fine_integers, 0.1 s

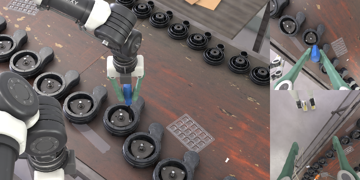R 423 85 406, 0 0 -100, 0 100 0, 124. L 616 510 194, 7 7 -99, 99 -11 6, 23. Camera 503 -343 1241, 10 64 -77, 99 -12 3
42346,8524,40566,30,31388,31,12400,61561,51041,19392,-23289,-20920,-1623,2307

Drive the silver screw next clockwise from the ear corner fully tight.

42451,8584,40531,29,31396,25,12400,61387,51162,18891,-27106,-15250,-1578,0
